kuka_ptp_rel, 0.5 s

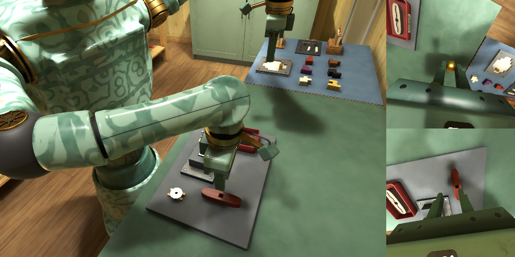R joints 101 16 -92 77 -123 107 10, 558 -61 938, 0 1 -100, 29 -96 0, 36. L joints 140 57 -123 104 143 -105 93, 481 324 1047, 1 0 -100, -35 94 0, 23. Torso joints 273. Base. Camera 715 -331 1368, -48 56 -67, 79 60 -6

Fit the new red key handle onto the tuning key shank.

R: PTP_REL {A1 -0.23, A2 1.77, A3 -0.25, A4 0.10, A5 0.20, A6 -0.50, A7 -1.08}
L: PTP_REL {A1 0.00, A2 -0.10, A3 0.00, A4 -0.01, A5 0.02, A6 0.01, A7 0.06}
L: GRIP(0.0)
